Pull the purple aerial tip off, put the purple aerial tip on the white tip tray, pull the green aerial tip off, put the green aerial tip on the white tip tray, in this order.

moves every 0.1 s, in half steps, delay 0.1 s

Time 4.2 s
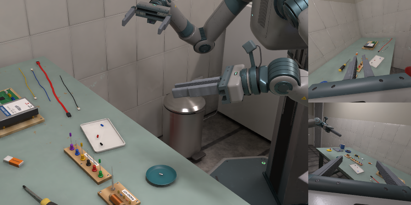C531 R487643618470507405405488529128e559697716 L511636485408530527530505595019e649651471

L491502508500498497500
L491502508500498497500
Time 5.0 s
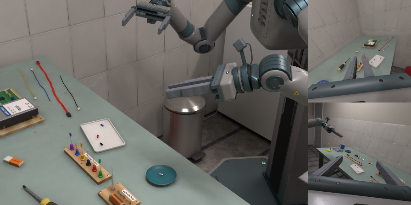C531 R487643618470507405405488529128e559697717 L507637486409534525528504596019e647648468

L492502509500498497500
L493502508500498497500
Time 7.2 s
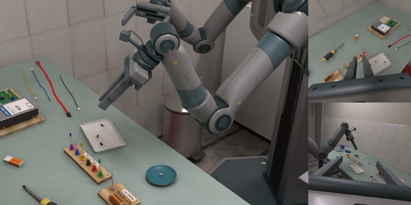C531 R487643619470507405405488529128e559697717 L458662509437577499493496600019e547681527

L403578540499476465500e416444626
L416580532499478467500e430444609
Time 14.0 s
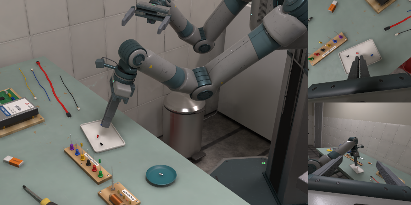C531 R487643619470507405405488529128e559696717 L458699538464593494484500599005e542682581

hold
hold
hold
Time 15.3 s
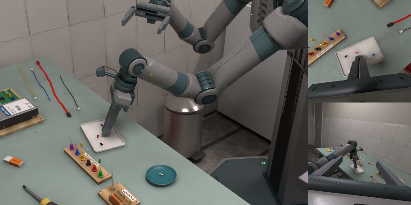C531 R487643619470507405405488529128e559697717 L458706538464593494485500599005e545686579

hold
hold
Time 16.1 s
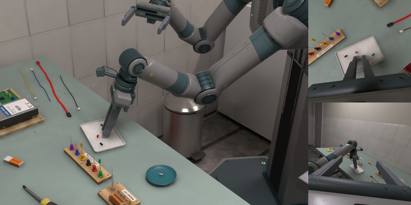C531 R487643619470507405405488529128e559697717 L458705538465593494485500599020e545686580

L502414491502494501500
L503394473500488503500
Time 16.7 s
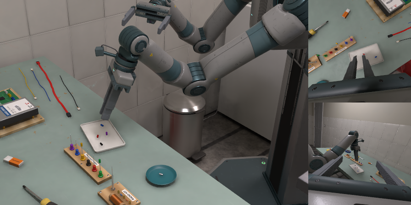C531 R487643619470507405405488529128e559697717 L459684529464593491475500597020e535676578

L513488365500480500500e462458458
L514496363499478502500e463458457
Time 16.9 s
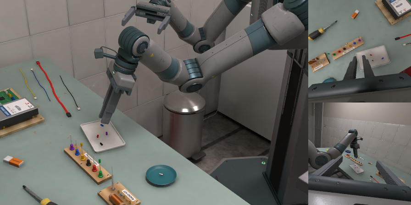C531 R487643619470507405405488529128e559697717 L460682518464593489469499595020e531671576

L514500363499478502500e465458455
L512502372499480502500e468456458
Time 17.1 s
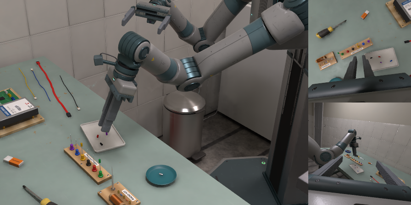C531 R487644619470507405405488529128e559697717 L461682507465593487464499593020e528668572

R503498500 L508506382497482500500e476466452
L504520402497488500500e481470462
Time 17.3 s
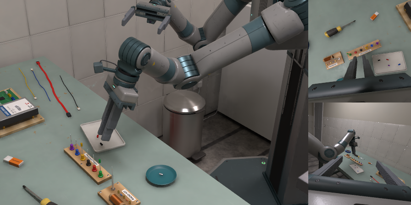C531 R487643619470507405405488529128e559697717 L462682496465593485458499591020e525664568

L496532422e487480470
L490540451
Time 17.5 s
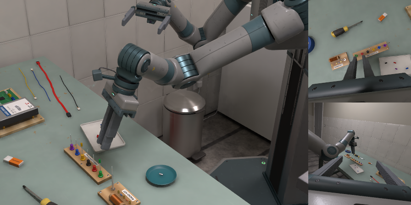C531 R487643619470507405405488529128e559697717 L462684488466593484455499589020e523661564

L487540472
L489532488
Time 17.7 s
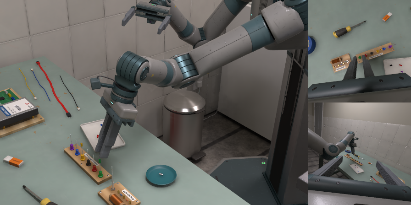C531 R487644619470507405405488529128e559697717 L461688484466593484455499589020e522660562

L494524495
L497514497
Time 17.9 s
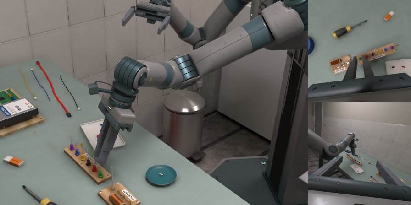C531 R487644619470507405405488529128e559697717 L459691483466593483455500589020e523660562

hold
hold
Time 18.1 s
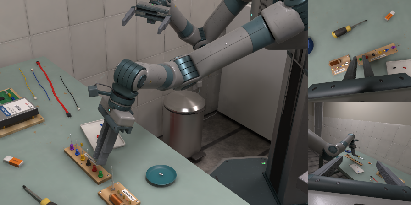C531 R487643619470507405405488529128e559697717 L459692483466593483455500589020e523661562

hold
hold
L503496500500500500480
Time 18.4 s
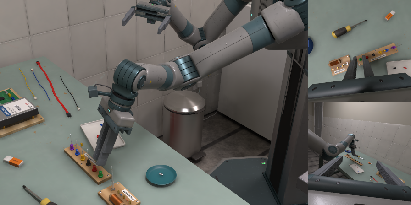C531 R487643619470507405405488529128e559697717 L459692483466592483455500589020e523661562

hold
hold
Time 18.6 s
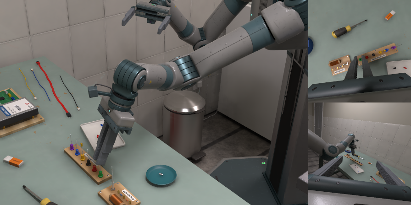C531 R487643619470507405405488529128e559697717 L459692483466592483455500589005e523661562

hold
L503494500
L503490500
L503482500
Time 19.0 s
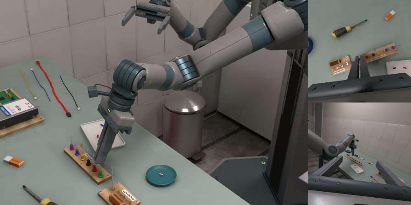C531 R487644619470507405405488529128e559697717 L459692483466593483455500589005e523661562

L503472500
L503468500
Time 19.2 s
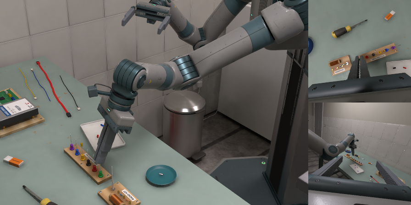C531 R487644619470507405405488529128e559697717 L459692483466593483455500589005e523661562

L503470500
L500480500
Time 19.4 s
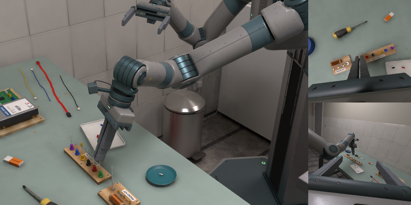C531 R487643619470507405405488529128e559697717 L459689483466592483455500589005e522660561

hold
hold
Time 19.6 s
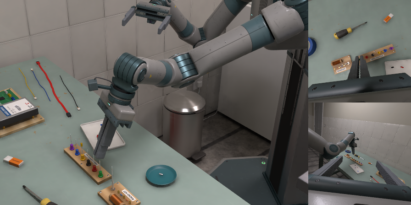C531 R487643619470507405405488529128e559697717 L459687483466592483455500589005e522659561

hold
hold
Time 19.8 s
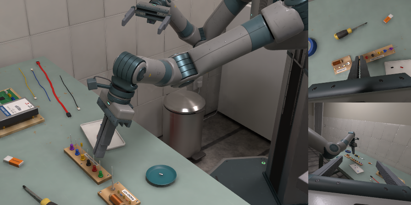C531 R487644619470507405405488529128e559697717 L459686483466592483455500589005e521658561

Le509514489
Le516524479
Le522534469
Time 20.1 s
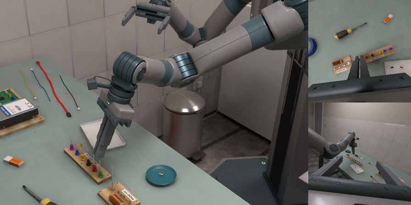C531 R487643619470507405405488529128e559697717 L459686483466592483455500589005e521658561

L503494505e520528475
L504488514e511516491
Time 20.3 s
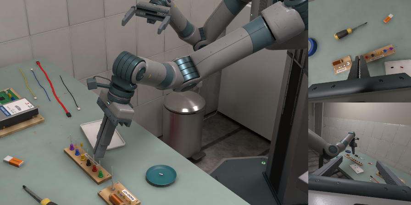C531 R487643619470507405405488529128e559697717 L459686483466592482455500589005e523661559

L505484539502504501500
L506484569500508500500
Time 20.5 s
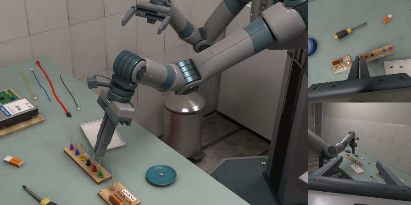C531 R487643619470507405405488529128e559697717 L459686484466592483455500589005e524663557

L506490599501514498500
L508494619500516497500
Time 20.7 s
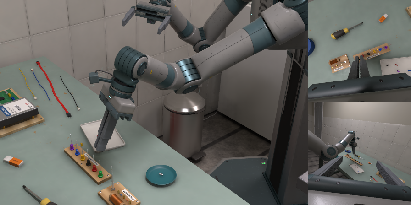C531 R487644619470507405405488529128e559697717 L459684490465592484457500590005e525664560

L507498629501518498500e518518585
L508502633501520498500e524520588
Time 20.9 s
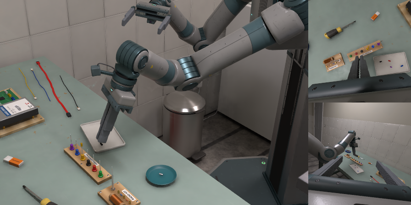C531 R487644619470507405405488529128e559697717 L460684500465593485462500592005e526665567

L510516628501520498500e533528577
L509532623501520498500e546548554
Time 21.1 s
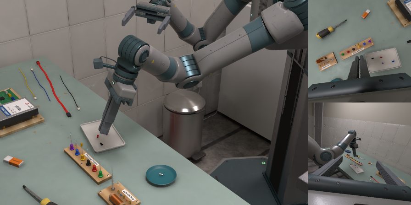C531 R487644619470507405405488529128e559697717 L460684511464593487467500594005e528667575

L506554602501518498500e557566523
L506570575503516497500e558570501
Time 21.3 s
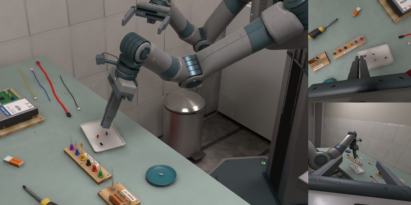C531 R487643619470507405405488529128e559697717 L461687521464593489472501596005e531670581

L504570544501512498500e547556488
L503556521503508500500
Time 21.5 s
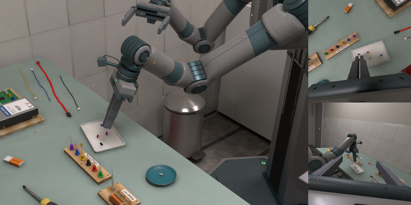C531 R487643619470507405405488529128e559697717 L461693528465593491476501597005e536676582

L502536507
hold
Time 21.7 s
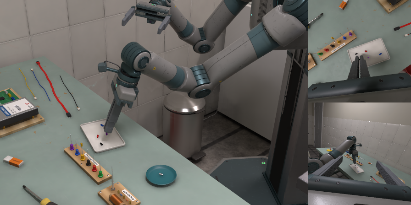C531 R487643619470507405405488529128e559697717 L461698529465593492478500598005e540680581

hold
hold
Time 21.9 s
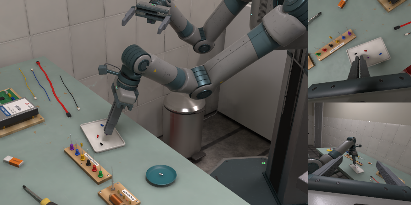C531 R487643619470507405405488529128e559697717 L461699529464593492479500598005e541681581

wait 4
L501498498
hold
hold
L501508498e505506491
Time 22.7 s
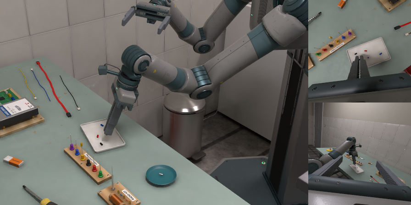C531 R487644619470507405405488529128e559697717 L461700529465593492479500598005e541681581

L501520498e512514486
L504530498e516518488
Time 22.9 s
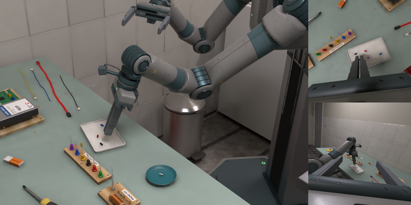C531 R487643619470507405405488529128e559697717 L461700529465593492479500598005e541681581

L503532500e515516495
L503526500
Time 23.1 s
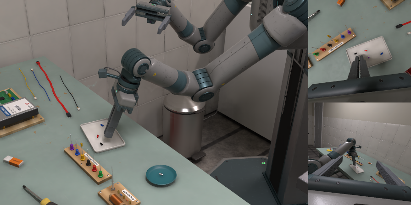C531 R487643619470507405405488529128e559697717 L461703529465593492479500598005e542683580

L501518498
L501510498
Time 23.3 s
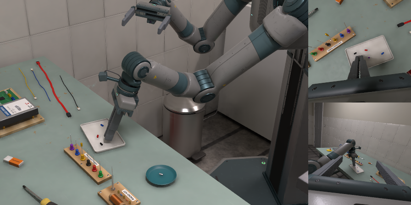C531 R487644619470507405405488529128e559697717 L461705529465593492479500598005e543684580

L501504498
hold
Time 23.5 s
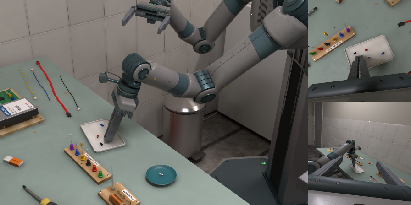C531 R487644619470507405405488529128e559697717 L461706529465593492479500598005e544684580

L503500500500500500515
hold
